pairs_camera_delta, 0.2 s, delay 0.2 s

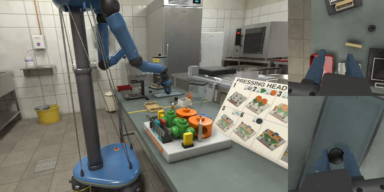R 218 -37 1517, 26 82 51, 75 16 -64, 29. L -74 -296 1671, 29 83 47, 20 42 -88, 42. Base. Camera 1208, -3 -96 -28

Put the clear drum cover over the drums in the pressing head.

R: position x=-3 y=-65 z=-54 rotation rx=+0.6 ry=+6.6 rz=+2.9 grip=-10 | L: position x=+0 y=+0 z=+0 | base forward=+0 left=+0 turn_left=+0.0
